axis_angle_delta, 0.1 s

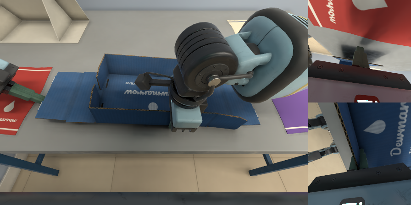R 392 -50 26, 0 9 -100, 100 0 0, 2. L 470 337 26, 0 -64 -76, 100 0 0, 0. Base. Head 0 56. Camera 230 0 363, 56 0 -83, 0 -100 0

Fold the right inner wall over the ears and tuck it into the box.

right position: 0.0 0.0 -0.1; rotation: 0.92 0.36 -0.11 0.5; gripper: 0.0
left position: -0.1 -0.3 -0.1; gripper: 0.0
base: 0.0 0.0 0.0
